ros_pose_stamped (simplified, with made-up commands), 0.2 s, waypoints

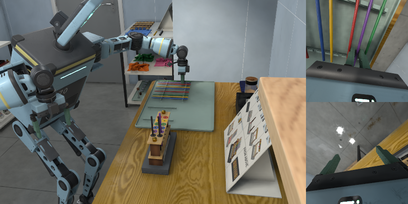R 379 -329 233, 0 0 -100, 25 97 0, 110. L 412 709 23, 0 0 -100, -34 94 0, 15. Base. Camera 1217 -954 804, -48 76 -45, 86 51 -5
right_pose: {position: {x: 0.3788, y: -0.3294, z: 0.2331}, orientation: {x: 0.127, y: 0.992, z: 0.001, w: 0.002}}
right_gripper: {position: 0.1100}
left_pose: {position: {x: 0.4119, y: 0.7094, z: 0.0227}, orientation: {x: -0.173, y: 0.985, z: -0.002, w: 0.002}}
left_gripper: {position: 0.0146}
base: {forward: 0.0000, left: 0.0000, turn_left: 0.000}

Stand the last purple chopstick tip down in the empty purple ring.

right_pose: {position: {x: 0.3790, y: -0.3294, z: 0.2333}, orientation: {x: 0.127, y: 0.992, z: 0.001, w: 0.002}}
left_pose: {position: {x: 0.4112, y: 0.7100, z: 0.0226}, orientation: {x: -0.173, y: 0.985, z: -0.002, w: 0.002}}
left_gripper: {position: 0.0012}
base: {forward: 0.0003, left: -0.0003, turn_left: 0.000}
